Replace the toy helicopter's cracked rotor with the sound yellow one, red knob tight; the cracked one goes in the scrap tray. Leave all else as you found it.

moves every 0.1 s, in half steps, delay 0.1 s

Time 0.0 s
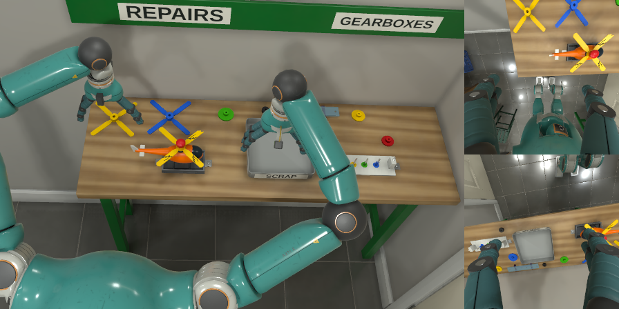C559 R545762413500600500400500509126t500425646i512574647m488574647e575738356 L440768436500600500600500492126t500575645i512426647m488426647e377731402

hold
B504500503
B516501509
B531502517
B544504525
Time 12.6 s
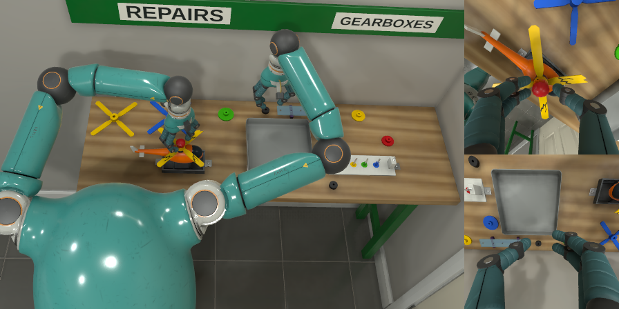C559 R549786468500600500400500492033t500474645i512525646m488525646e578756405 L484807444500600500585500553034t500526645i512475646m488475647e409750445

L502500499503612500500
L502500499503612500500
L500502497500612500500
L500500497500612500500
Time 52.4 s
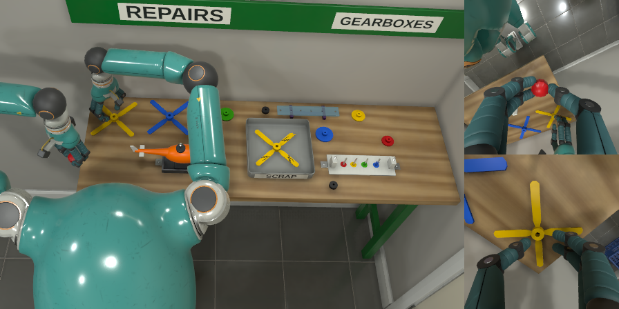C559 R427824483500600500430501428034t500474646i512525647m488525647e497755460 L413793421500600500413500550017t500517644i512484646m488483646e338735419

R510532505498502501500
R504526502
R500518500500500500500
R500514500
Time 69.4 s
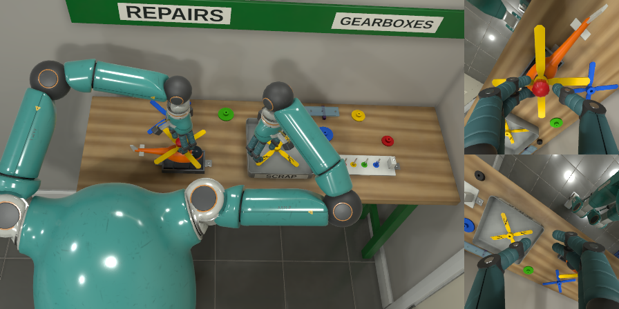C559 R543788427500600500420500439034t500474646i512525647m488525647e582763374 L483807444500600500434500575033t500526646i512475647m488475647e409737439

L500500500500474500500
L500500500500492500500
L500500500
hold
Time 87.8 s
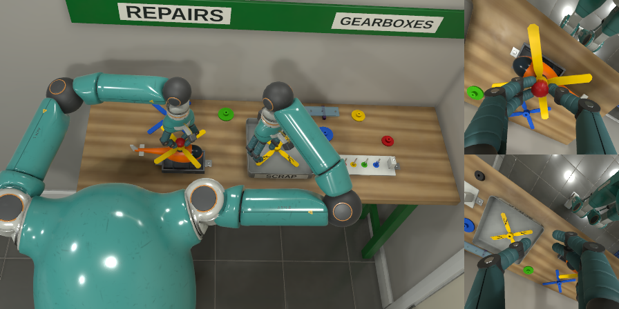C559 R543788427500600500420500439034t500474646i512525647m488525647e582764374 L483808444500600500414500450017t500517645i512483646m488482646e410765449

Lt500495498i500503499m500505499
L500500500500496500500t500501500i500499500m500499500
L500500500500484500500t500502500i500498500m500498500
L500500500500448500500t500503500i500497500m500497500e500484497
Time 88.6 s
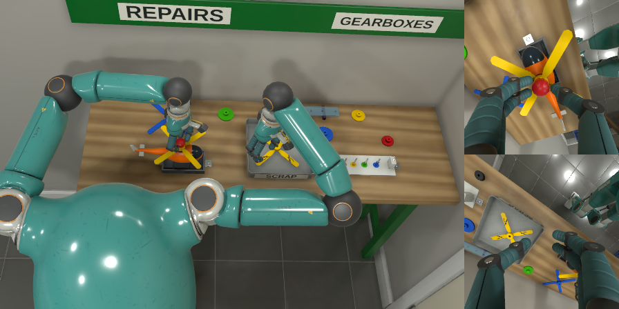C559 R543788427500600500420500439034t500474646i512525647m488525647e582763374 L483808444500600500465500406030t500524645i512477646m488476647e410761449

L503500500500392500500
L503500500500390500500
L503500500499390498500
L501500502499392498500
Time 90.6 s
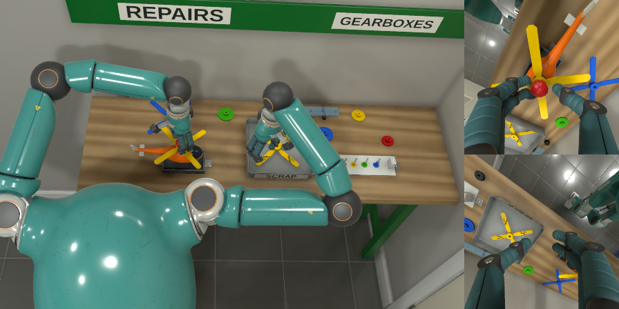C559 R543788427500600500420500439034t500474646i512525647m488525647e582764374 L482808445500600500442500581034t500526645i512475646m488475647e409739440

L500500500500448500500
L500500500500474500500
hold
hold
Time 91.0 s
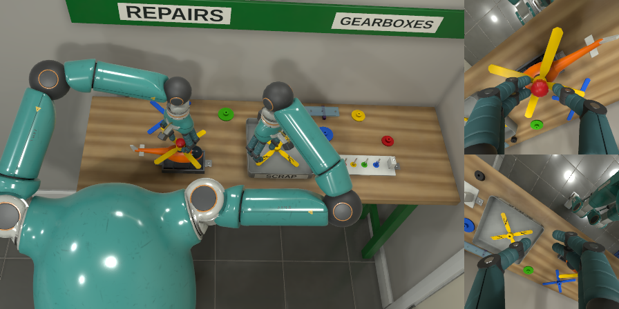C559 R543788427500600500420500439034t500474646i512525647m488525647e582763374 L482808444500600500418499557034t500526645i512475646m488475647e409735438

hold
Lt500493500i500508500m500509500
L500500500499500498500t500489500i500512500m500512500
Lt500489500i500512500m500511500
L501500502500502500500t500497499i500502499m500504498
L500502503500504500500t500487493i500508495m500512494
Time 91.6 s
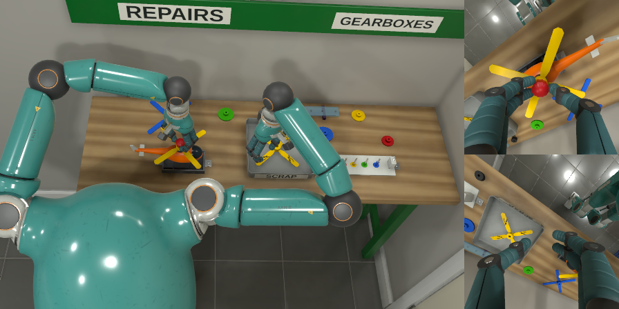C559 R543788427500600500420500439034t500474646i512525647m488525647e582763374 L483808444500600500418500557020t500519646i512483647m488481648e409735438

L498502501500512500500t500478488i500515492m500519491
L500500500500532500500t500483492i500511495m500515494
L501500502500556500500t500481492i500514495m500518493
L501500502501582502500m500518494
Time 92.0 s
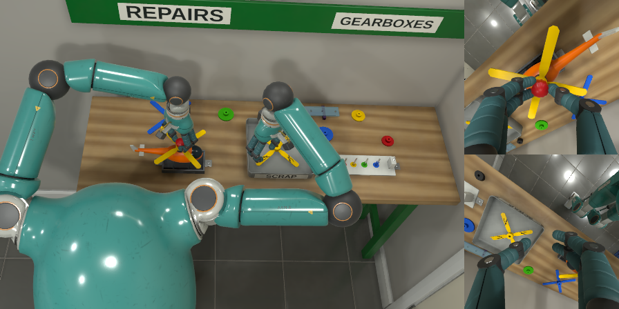C559 R543788427500600500420500439034t500474646i512525647m488525647e582763374 L483808444500600500426500567018t500517644i512483645m488482646e409737439

L501500502501600502500
L500500503500608500500t500480491i500515495m500518493
L500500503500612500500
L501500502501612502500t500479490i500516494m500519492
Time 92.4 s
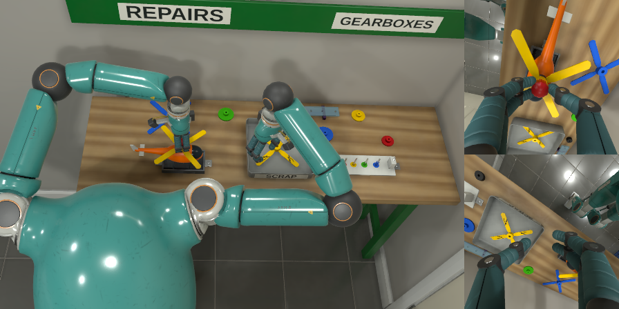C559 R543788427500600500420500439034t500474646i512525647m488525647e582763374 L483808445500600500487500599017t500517644i512483646m488482646e408743442

L503500500503610500500t500478489i500517493m500521492
L503502500500610500500t500477489
L501500502500610500500i500518493e501518507
L503500500500610500500t500476488m500522491
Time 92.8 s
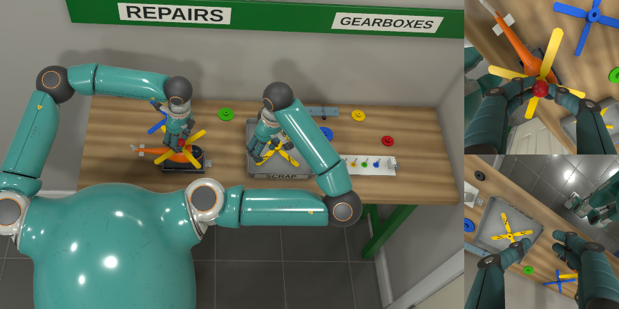C559 R543788427500600500420500439034t500474646i512525647m488525647e582763374 L483808445500600500566500576017t500517644i512484646m488482646e409749445

L502500499500610500500t500474487i500519492m500523490
L502502499502610499500
L500502497502610499500t500473486i500520491m500524490
L499502498501612502500
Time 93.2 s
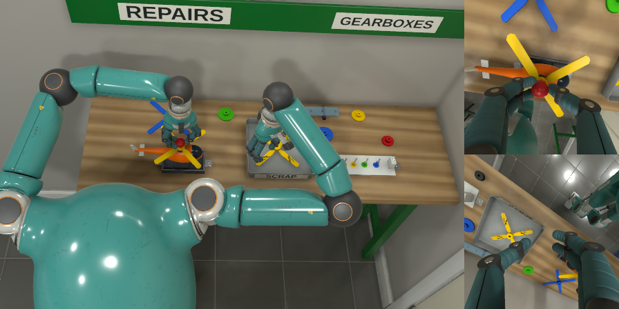C559 R543788427500600500420500439034t500474646i512525647m488525647e582763374 L484808445500600500600500502017t500517644i512484646m488482646e409753446

L499502498501612502500
L499502498500610500500
L499502498500610500500
L497502500500610500500
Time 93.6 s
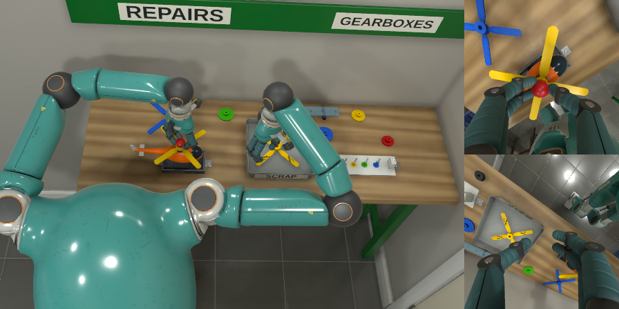C559 R543788427500600500420500439034t500474646i512525647m488525647e582763374 L484808444500600500568500427017t500517644i512484645m488483646e410758448

L497502500500608500500
L497502500500594500500
L497502500500580500500
L498502501500564500500
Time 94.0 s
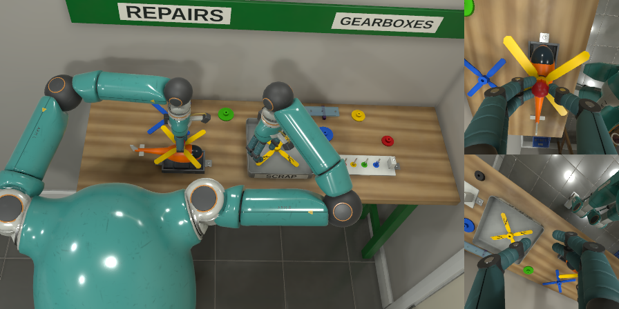C559 R543788427500600500420500439034t500474646i512525647m488525647e582763374 L484808444500600500496500400017t500517644i512484645m488483646e410761449

L498502501500550500500
L498502501500536500500
L497502500500526500500
L498502501500516500500
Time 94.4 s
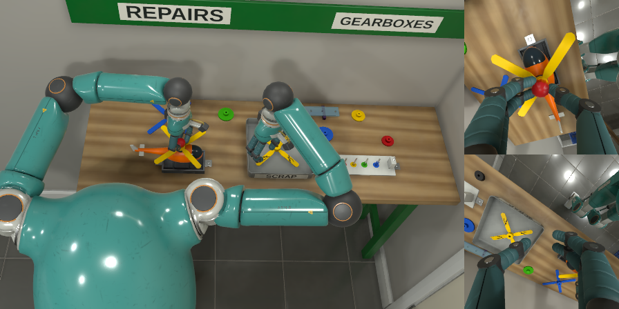C559 R543788427500600500420500439034t500474646i512525647m488525647e582763374 L483808444500600500458500409017t500517644i512484645m488483646e410763449

L498502501e497496500
Lm500521491e499490498
hold
hold
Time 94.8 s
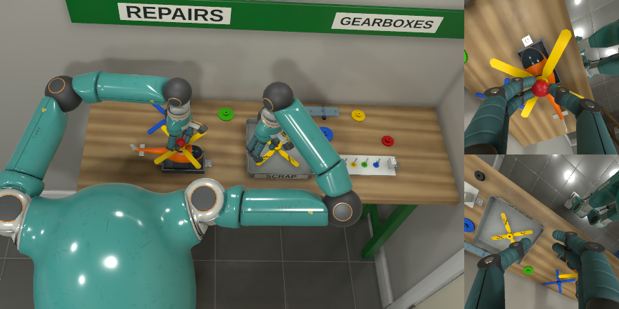C559 R543788427500600500420500439034t500474646i512525647m488525647e582764374 L483808444500600500452500412017t500517644i512483645m488484646e409762449

L498502501500514500500
L498502501500524500500
L500502500500518500500
L500502500
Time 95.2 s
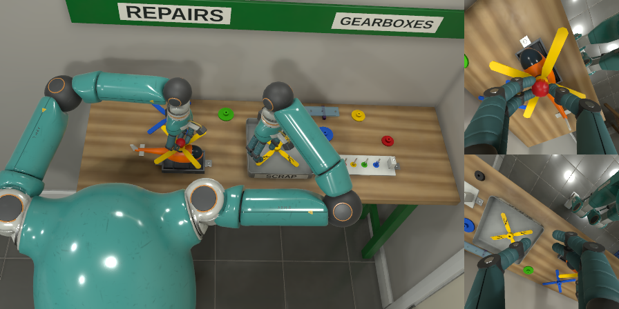C559 R543788427500600500420500439034t500474646i512525647m488525647e582763374 L483808444500600500445500417017t500517644i512483646m488484646e409762449

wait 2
Lt500486494i500511496m500511496
Lt500501500i500501500m500501500
L500500500t500501500i500499500m500499500
Lt500502500i500498500m500497500
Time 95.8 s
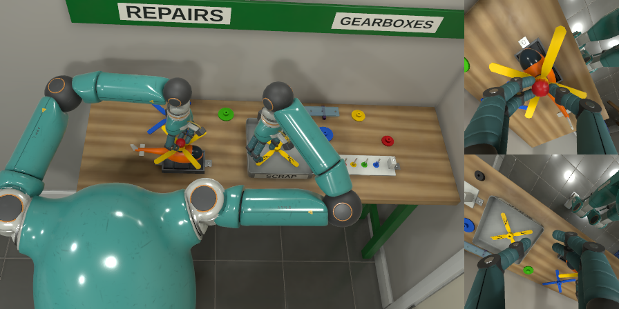C559 R543788427500600500420500439034t500474646i512525647m488525647e582763374 L483808444500600500443500418019t500519644i512482646m488484646e409762449

Lt500502500i500497500m500496500
Lt500507500i500492500m500490500
Lt500511500i500491500m500489500
Lt500508500
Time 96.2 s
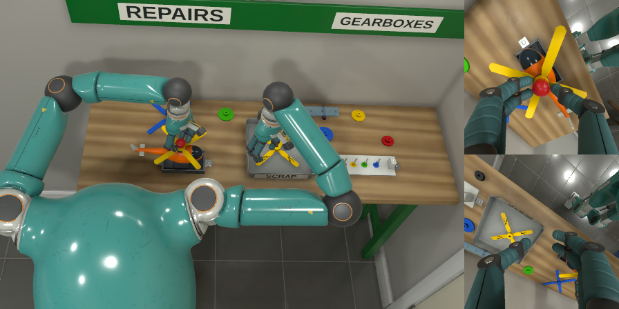C559 R543788427500600500420500439034t500474646i512525647m488525647e582763374 L483808444500600500442500418031t500525645i512476646m488477646e409762449

L500500500i500496500
Li500498501
Lt500500501
hold
L500498500
L500496500
L500486500
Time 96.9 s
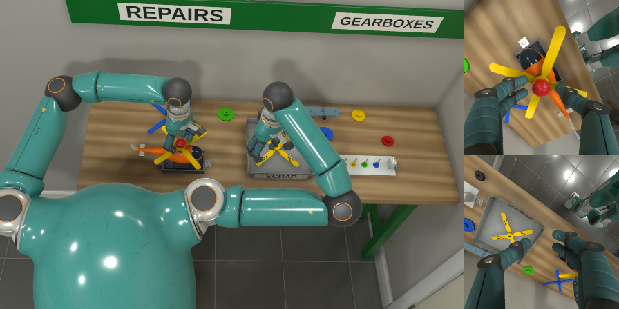C559 R543788427500600500420500439034t500474646i512525647m488525647e582763374 L483808444500600500442500418043t500531646i512470647m488470646e409762449

L500470500
L495452497e495452488
L488436492e487438485
L469436479e475456492
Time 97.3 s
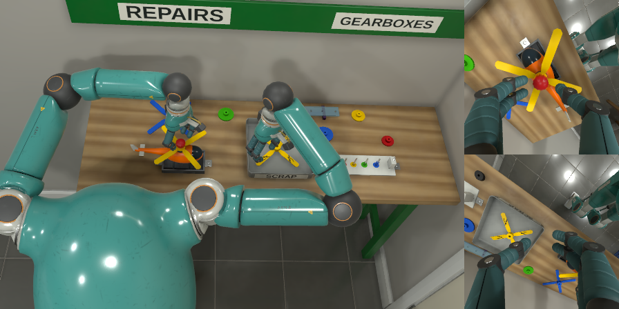C559 R543788427500600500420500439034t500474646i512525647m488525647e582764374 L483802444500600500442500418043t500531646i512470647m488470646e409757448

L446450464e452458496
L433466457e438454495
L431476456e439468496
L440482459e449484498
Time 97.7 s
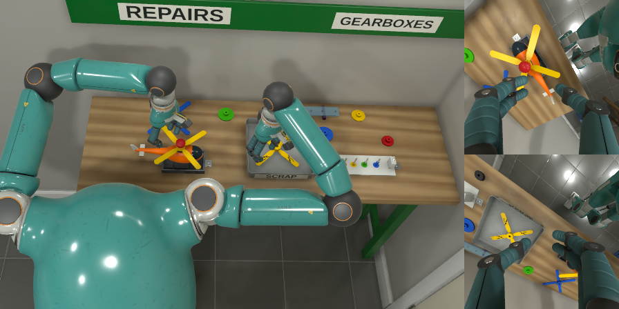C559 R543788427500600500420500439034t500474646i512525647m488525647e582763374 L472790437501600500442501418043t500531646i512470647m488470646e399746446

L453488469e462490498
L470492480
L488496492
hold
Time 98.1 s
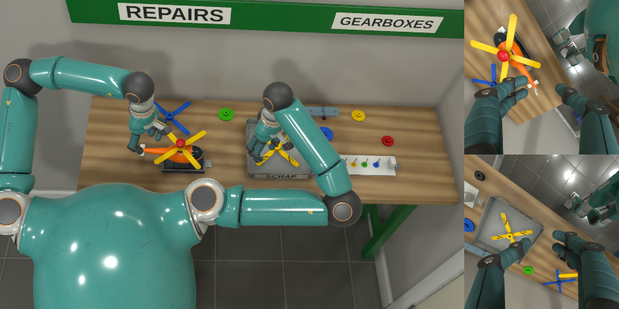C559 R543788427500600500420500439034t500474646i512525647m488525647e582764374 L462787430501600500442501418043t500531646i512470647m488470646e390743445

hold
hold
hold
hold
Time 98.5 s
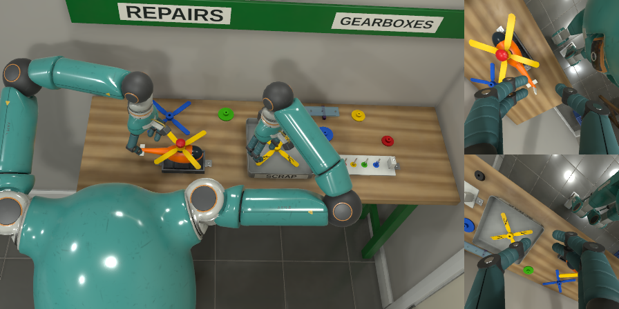C559 R543788427500600500420500439034t500474646i512525647m488525647e582764374 L462787430500600500442500418043t500531646i512470647m488470646e390744445

hold
hold
hold
hold
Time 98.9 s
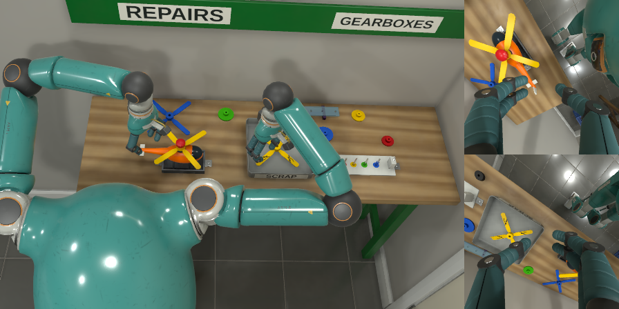C559 R543788427500600500420500439034t500474646i512525647m488525647e582764374 L462787430500600500442500418043t500531646i512470647m488470646e390744445

hold
hold
hold
hold
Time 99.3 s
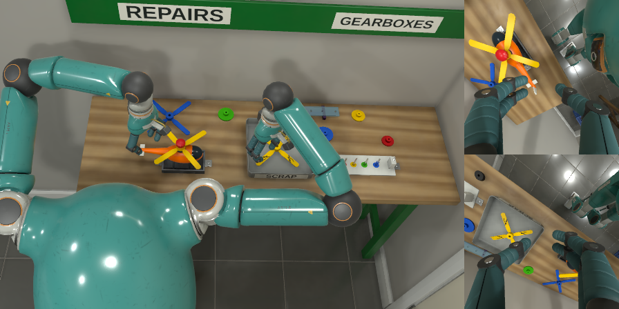C559 R543788427500600500420500439034t500474646i512525647m488525647e582764374 L462787430500600500442500418043t500531646i512470647m488470646e390744445

done
